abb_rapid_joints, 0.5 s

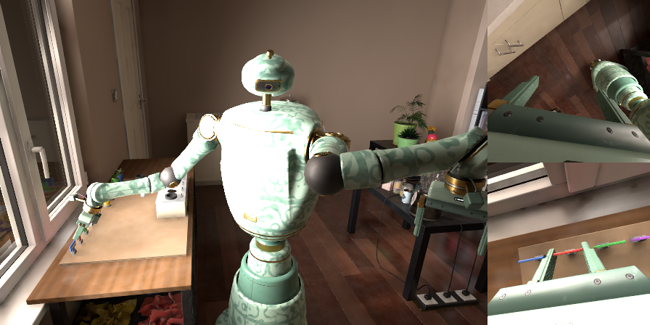R joints 20 36 16 67 39 -73 42, 479 -643 62, 36 -36 -86, -70 -71 0, 49. L joints 104 13 73 113 33 127 7, 213 580 392, 0 0 -100, 0 -100 0, 110. Torso joints 322. Base. Camera 951 556 772, -76 -56 -33, -60 80 1
T_ROB_R: MoveAbsJ [20.3,35.9,15.5,66.6,39.4,-73.4,41.9], vmax, fine, tool0;
T_ROB_R: g_MoveTo 49.1;
T_ROB_L: MoveAbsJ [103.5,13.2,73.2,112.6,33.4,127.1,7.0], vmax, fine, tool0;
T_ROB_L: g_MoveTo 110.0;
Set_torso [322.3];
Set_base [0.0,0.0,0.0];

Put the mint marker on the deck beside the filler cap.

T_ROB_R: MoveAbsJ [6.9,37.7,27.2,86.9,49.7,-88.5,46.8], vmax, fine, tool0;
T_ROB_R: g_MoveTo 44.1;
